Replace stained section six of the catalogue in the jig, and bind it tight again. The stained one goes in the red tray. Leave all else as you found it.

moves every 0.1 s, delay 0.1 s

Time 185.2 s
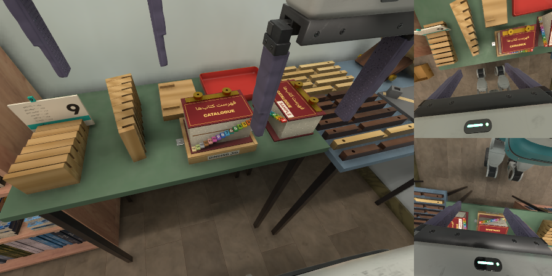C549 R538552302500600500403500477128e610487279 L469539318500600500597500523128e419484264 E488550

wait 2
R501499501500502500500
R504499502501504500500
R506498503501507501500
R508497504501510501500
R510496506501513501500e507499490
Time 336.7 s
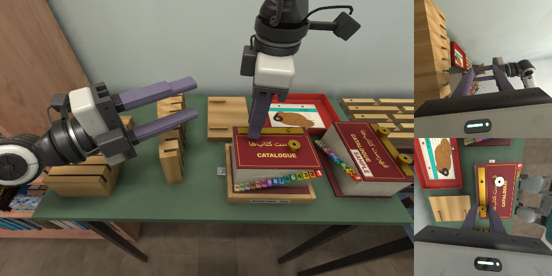C549 R528578322500600500489500401032e583481279 L498557322587500550500400500056e373536259 E500550

R500500500500479500500
R500500501500481500500
R500500500500481500500
R500500500500479500500
R500500500500465500500e506508504
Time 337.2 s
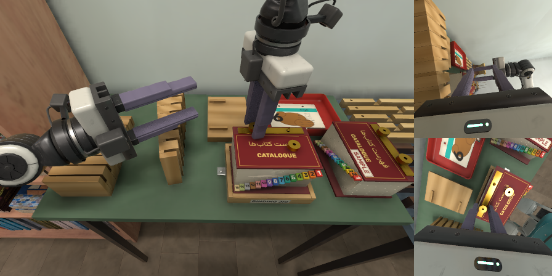C549 R528578322500600500530500405032e586485281 L498557322587500550500400500056e373536259 E500550

R500500500500450500500
R500500500500443500500
R500500500500442500500
R500500500500442500500e509513507
R500501500500442500500
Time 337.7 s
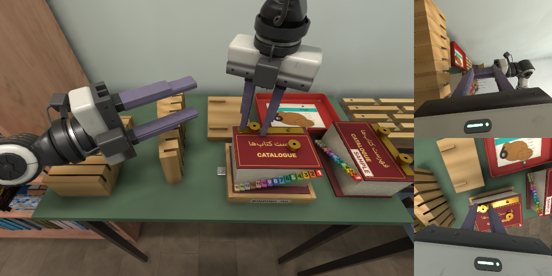C549 R528578322500600500596500472032e591492285 L498557322587500550500400500056e373536259 E500550

R500501500500442500500
R500500500500442500500
R500500500500442500500e505512504
R500500500500442500500
R500500500499442500500
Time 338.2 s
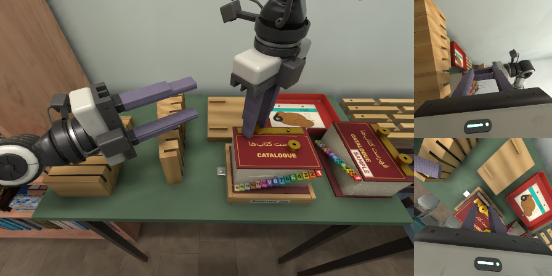C549 R528578322500600500568499574032e595500289 L498557322587500550500400500056e373536259 E500550

R500500500499442500500e503511505
R500500500500442500500
R500500500500442500500
R500501499500442500500e503510503
R500500500500442501500
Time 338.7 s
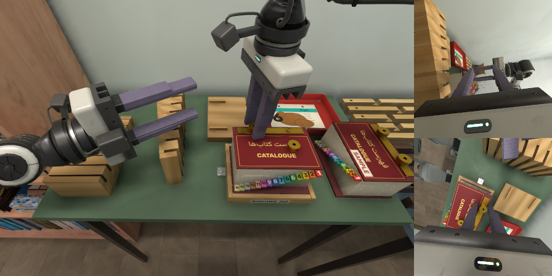C549 R528578322500600500464500593032e596507291 L498557322587500550500400500056e373536259 E500550

R500500500500441500500
R500500500500441500500e500508503
R500500500500442500500
R500500500500442500500
R500500500500442500500
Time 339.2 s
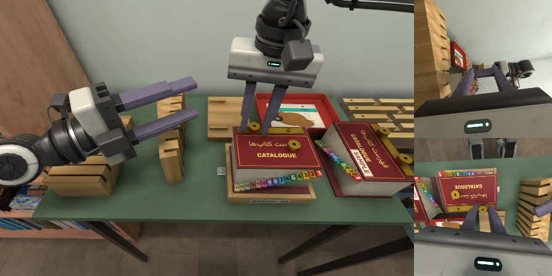C549 R528578322500600500400500508032e598512293 L498557322587500550500400500056e373536259 E500550

R500500500500442500500e500506502
R500500500500442500500
R500500500500446500468
R500500500500465500500
R500501500500487500500
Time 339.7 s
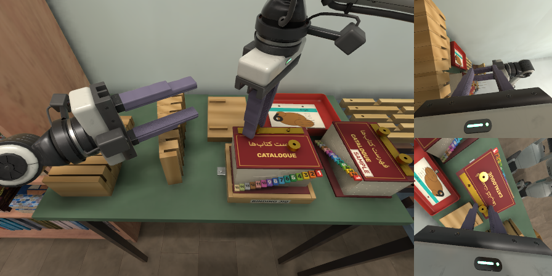C549 R528578322500600499442499418032e598517294 L498557322587500550500400500056e373536259 E500550

R500500500501497500500
hold
hold
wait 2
R500500499500525500500e499494499
R500500499500550500500
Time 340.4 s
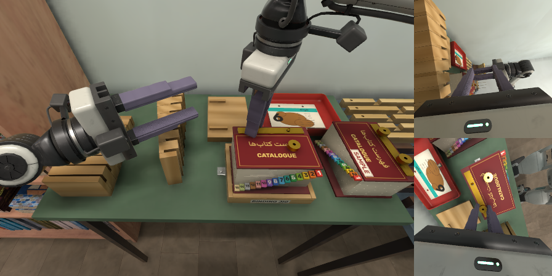C550 R528578322500600500447500415022e598517294 L498557322587500550500400500056e373536259 E500550

R500500499500558500500
R500500500499559500500e498489497
R500500500499559500500
R500500499500558499500
R500499499500558499500
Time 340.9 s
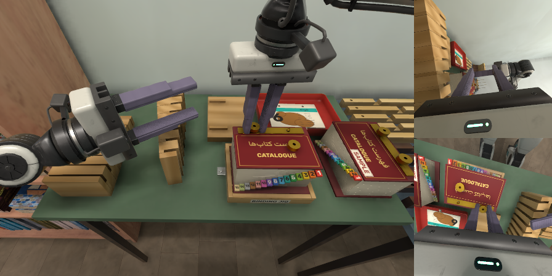C549 R528578322500600500400500503022e598512293 L498557322587500550500400500056e373536259 E500550

R500499499500559500500
R500499499500559500500e497489497
R500500500499559500500
R500500500499559500500e497488496
R500499499500558500500
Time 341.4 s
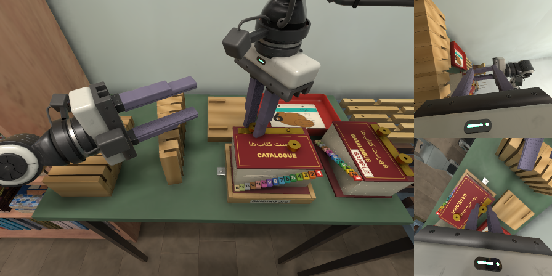C549 R528578322500600500459500591022e597507291 L498557322587500550500400500056e373536259 E500550

R500499499500558500500
R500499499499559500500e495488496
R500500499499559500500
R500500499500559500500
R500500500500495500500
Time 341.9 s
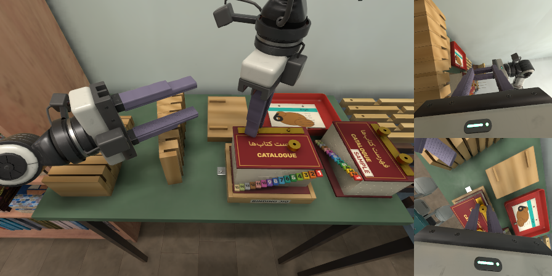C550 R528578322500600500563500578022e595501289 L498557322587500550500400500056e373536259 E500550

hold
hold
hold
hold
R500500500500525500500e497491496
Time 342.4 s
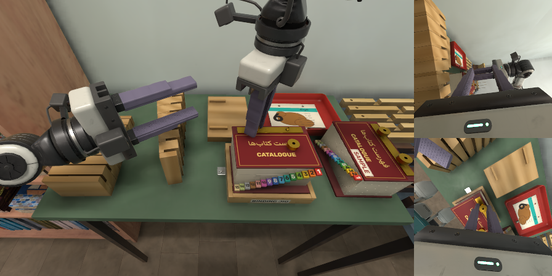C549 R528578322500600500560500580022e595502289 L498557322587500550500400500056e373536259 E500550

R500500500500550500500
R500500500500559500500
R500500500500555500500
R500500500500534500500
hold
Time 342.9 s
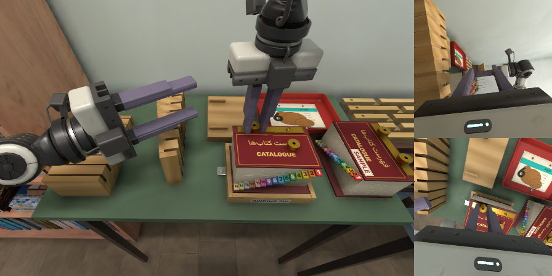C549 R528578322500600500600500509022e594496287 L498556322587500550500400500056e373536259 E500550

R500500500500503500500
hold
hold
R500500500500501500512
hold
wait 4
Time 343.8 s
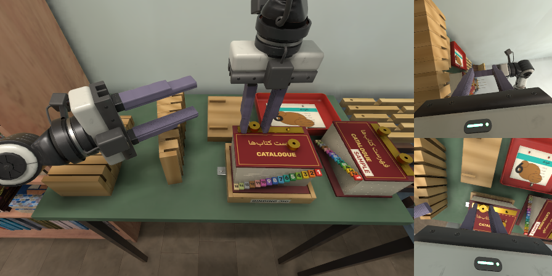C549 R528578322500600500600500504034e593496287 L498556322587500550500400500056e373536259 E500550

hold
hold
R500494500500485500500e500498499
R501488499500469500503
R509487494500456500500
R517490490500447500500
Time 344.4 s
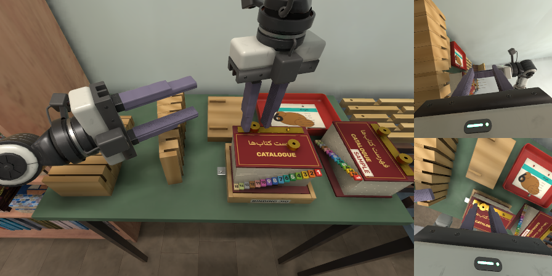C549 R529574321500600500594500535034e594496286 L498557322587500550500400500056e373536259 E500550

R522495487500443500500e526511491
R524501484500442500500e527513490
R524503484500442500500e527515489
R524503485500443500500e525515489
R519503488499452500500e519513491
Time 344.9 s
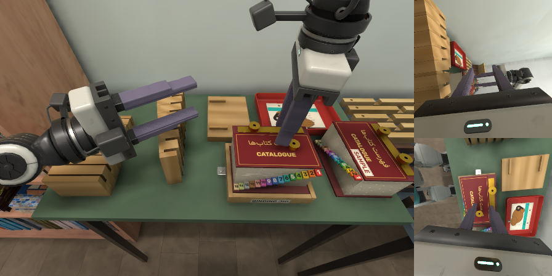C549 R541573314499600501513499599037e608503282 L498556322587500550500400500056e373536259 E500550

R513502491500463499500
R506501495500479499500
hold
hold
hold
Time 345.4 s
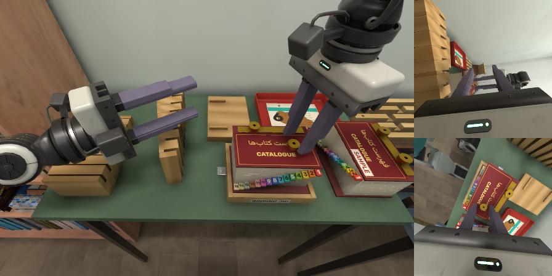C549 R546574310500600500467500594037e615507279 L498556322587500550500400500056e373536259 E500550

hold
R500504501500485500500
R500508501500470500500
R500509500500466500500
R499508500500468500463e502506502
R500506500500480500500e500502501
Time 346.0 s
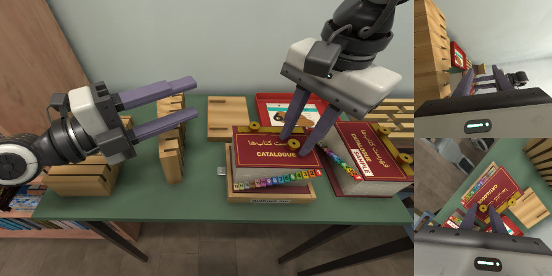C550 R546577311500600500437500577037e615510280 L498556322587500550500400500056e373536259 E500550

R500502500
hold
R500500500500500500500
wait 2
R500495500500487500500
R500490501500473500500
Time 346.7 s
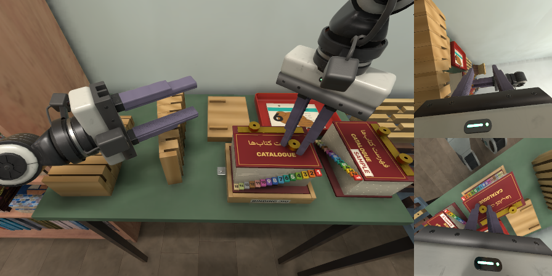C549 R546578311500600500424500565022e615511280 L498557322587500550500400500056e373536259 E500550

R500484506500461500500
R501480513500453500500e495498504
R502488524500450500500e492501508
R502499530500449500500e491507511
R501511521500448500500e494512510
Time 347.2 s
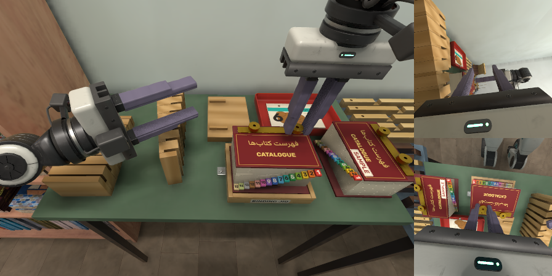C549 R547571317499600500400499495022e613512282 L498557322587500550500400500056e373536259 E500550

R501516507501449500500e500513505
R500513500502457500500
R500508499501467500500
R500504500500482500500
hold
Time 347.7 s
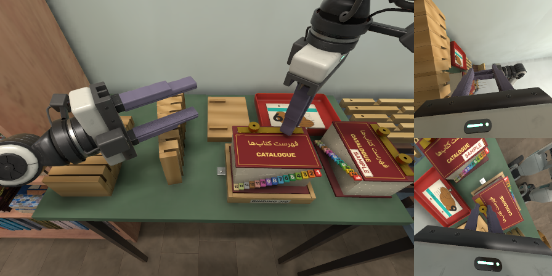C549 R547577322500600500438500422022e612518285 L498557322587500550500400500056e373536259 E500550

R500501499500499500500
hold
R500501500500503500500
R500501500500524500500
R500501500500548500500e499493498
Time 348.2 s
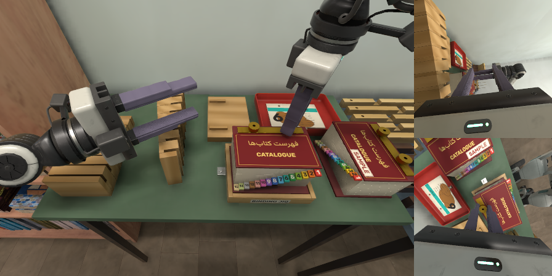C549 R547577322500600500436500423022e612518285 L498557322587500550500400500056e373536259 E500550

R500501500499558500500
R500501500499559500500
R500500500500559500500e499492498
R500500500500559500500
R500500500500559500500
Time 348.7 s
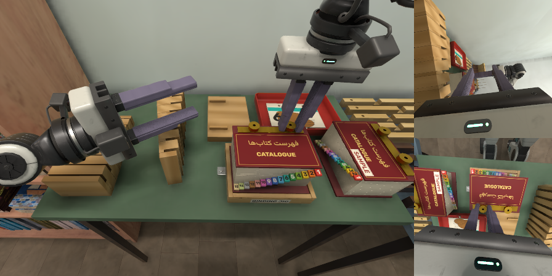C549 R547577322500600500402500520022e612514284 L498556322587500550500400500056e373536259 E500550

R500500500500558500500e499492498
R500500500500558500500
R500500500500559500500
R500500500500559500500e498491497
R500500500500558500500
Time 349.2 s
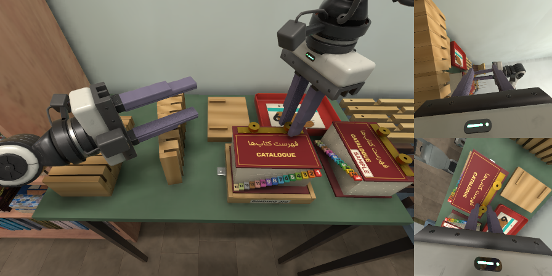C549 R547577322500600500487500599022e611509283 L498557322587500550500400500056e373536259 E500550

R500500499500558500500
R500500499500559500500e498490497
R500500499500559500500
R500500500500558500500e497489496
R500500500500558500500
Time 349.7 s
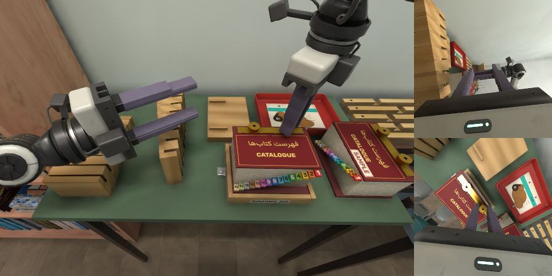C549 R547577322500600500577500564022e610505282 L498557322587500550500400500056e373536259 E500550

R500500499500559500500
R500500499500559500500e496489496
R500500499500559500500
R500500499500558500500
R500500500500558500500e494487496
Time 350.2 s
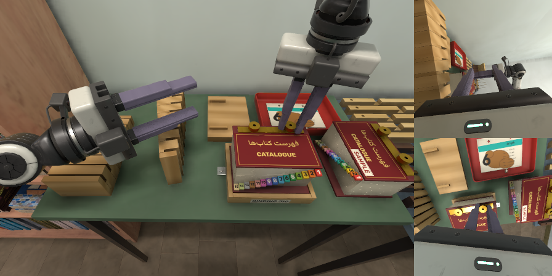C550 R547577322500600500586500449022e608498279 L498556322587500550500400500056e373536259 E500550

R500500500500559500500
R500500500500559500500
R500500500500558500500e492486495
R499500500500556500500
R500500500500546500500
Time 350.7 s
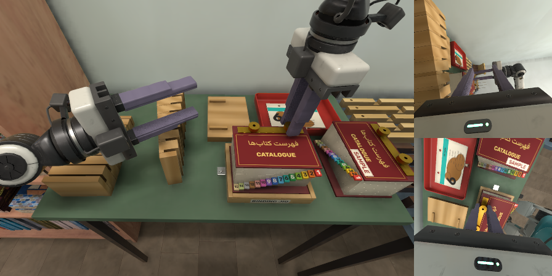C549 R547577322500600500493500400022e604491277 L498557322587500550500400500056e373536259 E500550

R500500500500535500500
R500500500500529500500e492489495
R499500499500527500510e478474489
R500500500500517500500e477474489
R500500500500502500500
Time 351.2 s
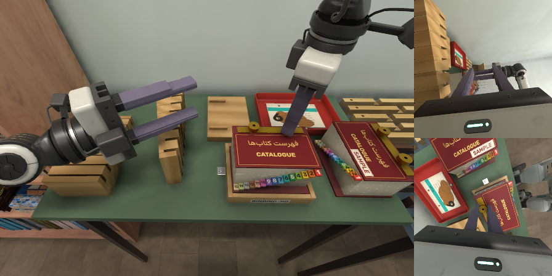C549 R547577322500600500444500417022e598484274 L498557322587500550500400500056e373536259 E500550

R500500500500477500500
R500500500500453500500e516517507
R499500500500443500500e524530512
R500500501500442500500e523531512
R501500501500442500500
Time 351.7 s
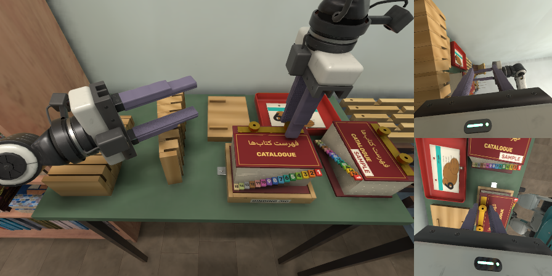C549 R547577322500600500509500400032e602488276 L498556322587500550500400500056e373536259 E500550

R501500500500442500500
R500500500500442500500
R500500500500442500500
R500500500500442500500e505510503
R500500499500442501500
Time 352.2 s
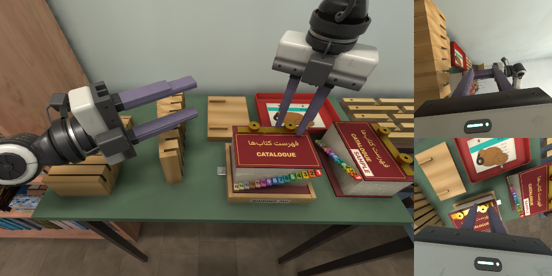C549 R547577322500600500593500464032e608499279 L498556322587500550500400500056e373536259 E500550

R500500499500442501500
R500501500500442500500e504509503
R500501500500442500500
R499500500500442500500
R500500500500442500500e502508503
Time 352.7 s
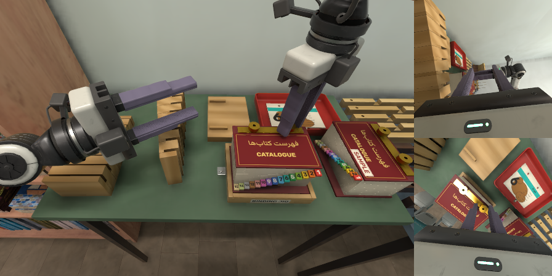C549 R547577322500600500574500568032e610504281 L498557322587500550500400500056e373536259 E500550

R500500501500442500500
R500500500500442500500
R500500500500442501500e502508502
R500500500500442500500
R500500500500442500500
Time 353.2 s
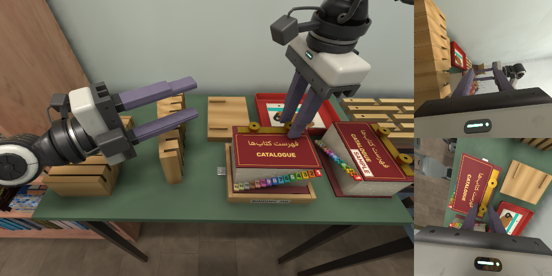C549 R547577322500600500461500592032e611510283 L498557322587500550500400500056e373536259 E500550

R500500500500441500500e501507502
R500500500500442500500
R500500500500442500500
R500500500500442500500e501506502
R500500500500442500500
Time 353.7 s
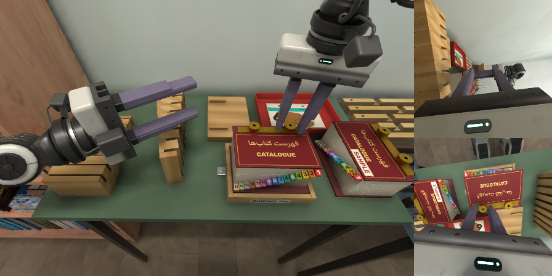C549 R547577322500600500401500517032e612514284 L498557322587500550500400500056e373536259 E500550

R500500500500442500500
R500501500500442500500e500506502
R500500500500444500468
R500500500500463500500
R500500500500485500500
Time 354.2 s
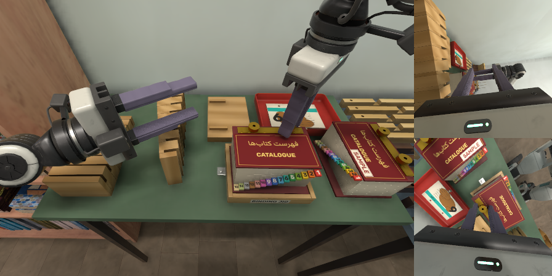C549 R547577322500600500439500420032e612518285 L498557322587500550500400500056e373536259 E500550

hold
hold
hold
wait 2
R500500500500525500500
R500500500500550500500e499493498
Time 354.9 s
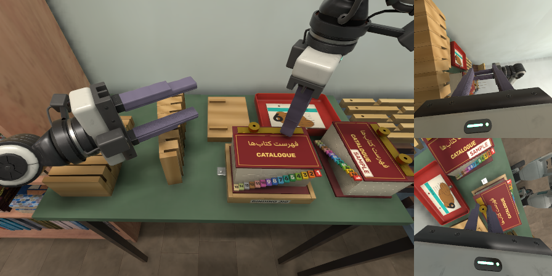C550 R547577322500600500438500422022e612518285 L498557322587500550500400500056e373536259 E500550

R500500500500558500500
R500500500500558500500
R500500500500558500500e499492498
R500500500500559500500
R500500500500559500500
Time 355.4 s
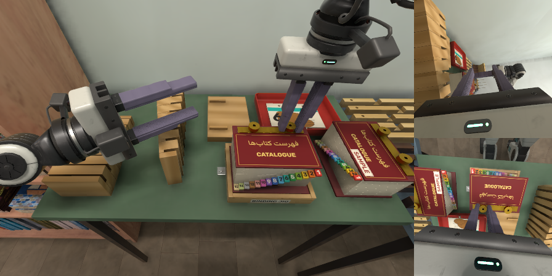C549 R547577322500600500402500520022e612514284 L498557322587500550500400500056e373536259 E500550

R500500500499558500500e498491498
R500500500499558500500
R500500500500559500500
R500500500500559499500e498492498
R500500500499559500500
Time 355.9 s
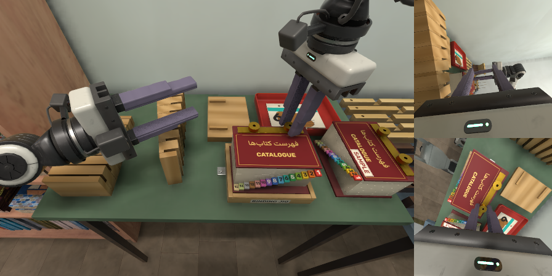C549 R547577322500600500476500597022e612510283 L498557322587500550500400500056e373536259 E500550

R500500500500559500500e497490497
R500500500500558500500
R500500500499558500500
R500500500499559500500e496489497
R500500500500559500500
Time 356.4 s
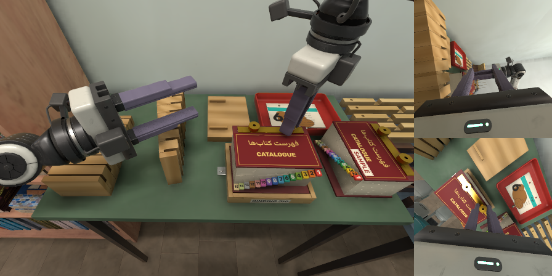C549 R547577322500600500583500555022e610504281 L498556322587500550500400500056e373536259 E500550

R500500500500559500500
R500500500500558500500
R500500500500558500500e495488496
R500500500500559500500
R500500500500559500500
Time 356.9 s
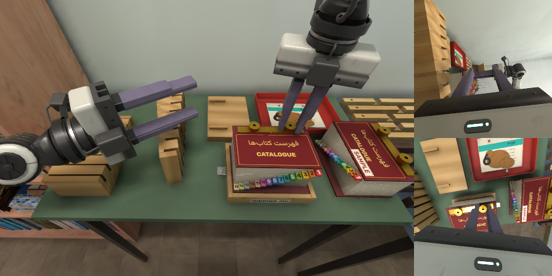C549 R547577322500600500591500459022e608499280 L498556322587500550500400500056e373536259 E500550

R500500500500558500500e494487496
R500500500500558500500
R500500500500559500500
R500500500500557500500e491486495
R500500500500546500500
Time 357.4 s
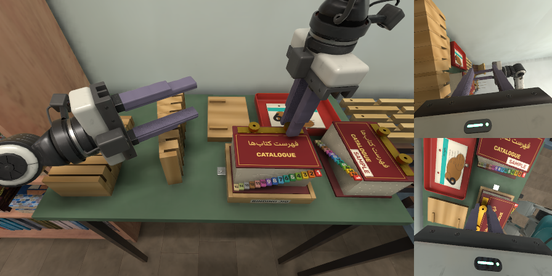C549 R547577322500600500503500400022e605493277 L498557322587500550500400500056e373536259 E500550

R500500500500534500500
R500500500500529500500e492490496
R499501499500527500510e477474489
R500500500500517500500e477474489
R500500500500502500500
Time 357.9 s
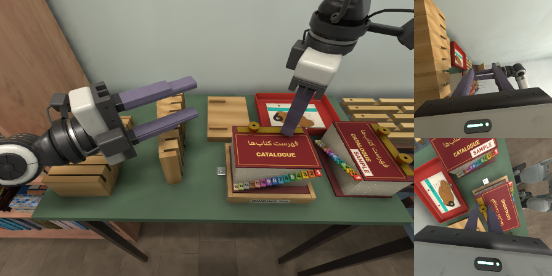C549 R547577322500600500444500417023e598484274 L498557322587500550500400500056e373536259 E500550

R500500501500477500500
R500501500500453500500
R500500499500443500500e525531513
R500500500500442500500
R501500501500443500500
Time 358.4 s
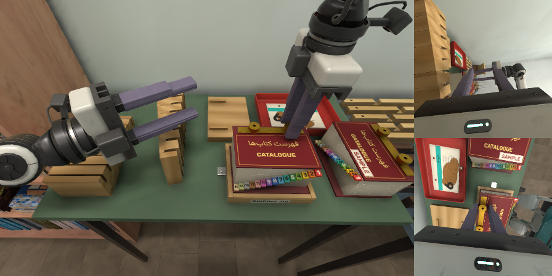C549 R547577322500600500509500400032e602489276 L498557322587500550500400500056e373536259 E500550

R500500500500442500500
R500500500500442500500
R500500500500442500500
R500500500500442501500
R500501500500442501500e505511503
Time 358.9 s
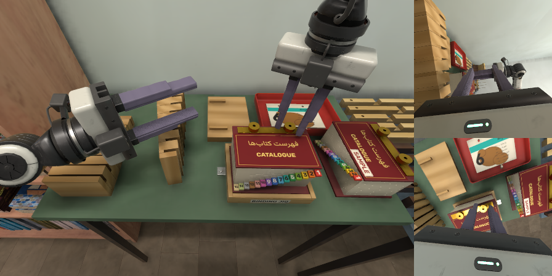C549 R547577322500600500593500464032e607498279 L498557322587500550500400500056e373536259 E500550

R500501500500442500500
R500500500501442500500
R500500500500442500500
R500500500500442500500e502508503
R500500500500442500500
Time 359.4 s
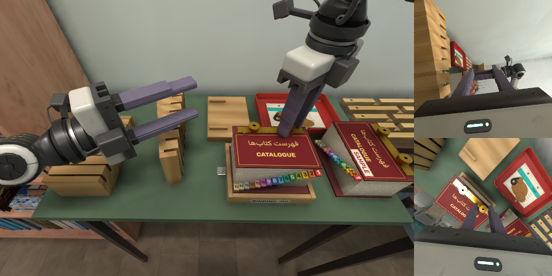C549 R547577322500600500574500568032e610505281 L498557322587500550500400500056e373536259 E500550

R500500500500441500500
R500500500500441500500e502508502
R500500500500442500500
R500500500500442500500
R500500500499442500500e501507503
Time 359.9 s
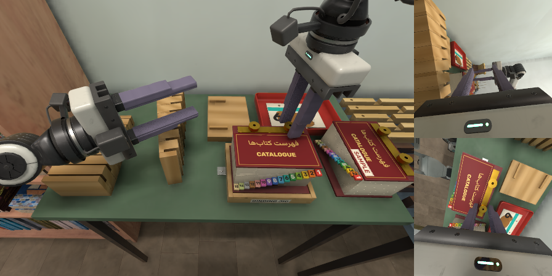C549 R547577322500600500471500596032e611509283 L498556322587500550500400500056e373536259 E500550

R500500500500442500500
R500500500500442500500
R500501500500442500500e500506502
R500500500500442500500
R500500500500442500500
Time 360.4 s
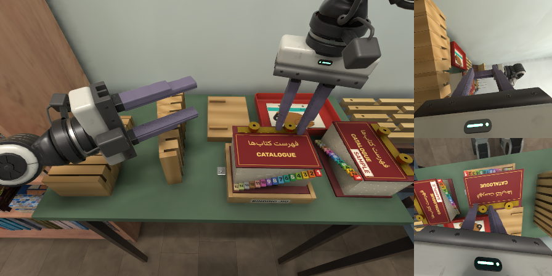C549 R547577322500600500400500506032e612514284 L498557322587500550500400500056e373536259 E500550

R500500500500442500500e500506502
R500500500500442500500
R500500500500444500468
R500500500500463500500
R500500500500485500500
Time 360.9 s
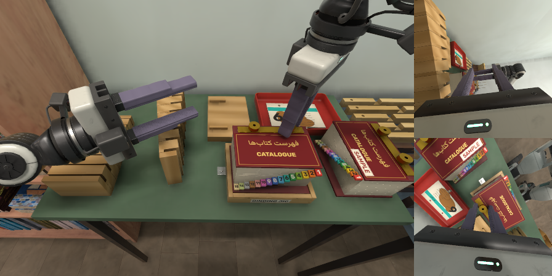C549 R547577322500600500439500420032e612518285 L498556322587500550500400500056e373536259 E500550

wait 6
R499500500
hold
hold
R499500500500525500500e500493498
R499500500500550500500
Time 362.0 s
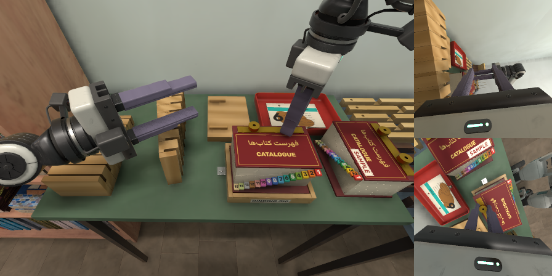C549 R547577322500600500438500422022e612518286 L498556322587500550500400500056e373536259 E500550

R499500499500558500500
R499500499500558500500
R499500499500558500500e499492498
R499500499500558500500
R499500499500559500500
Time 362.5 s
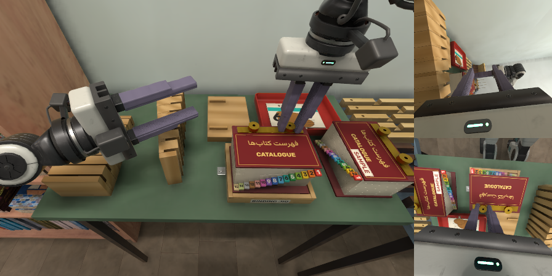C550 R547577322500600500402500520022e612514284 L498557322587500550500400500056e373536259 E500550

R499500499499559500500e498491498
R499500499499558500500
R499500499500558500500
R500500499500559500500e497491498
R500500499499559500500
